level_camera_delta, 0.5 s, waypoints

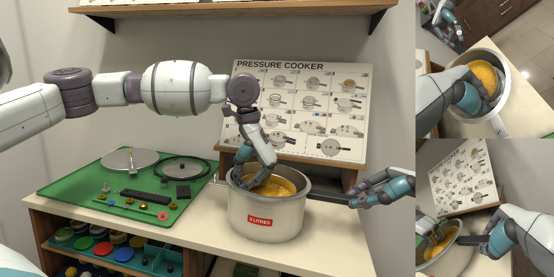R 358 345 590, -78 57 27, 33 1 94, 11, tips 22 37 153, 23 81 154, 9 55 78. L 99 357 682, -38 91 14, -86 -41 31, 1, tips 22 -44 154, 31 -63 153, 6 -67 153. Base. Camera 455, 0 32 95, 100 -1 0

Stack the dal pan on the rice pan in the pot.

R500500500501499500489t503530489i505470488m500500501 L501494501502500502504t501502499i500497500m501497500 B500500500
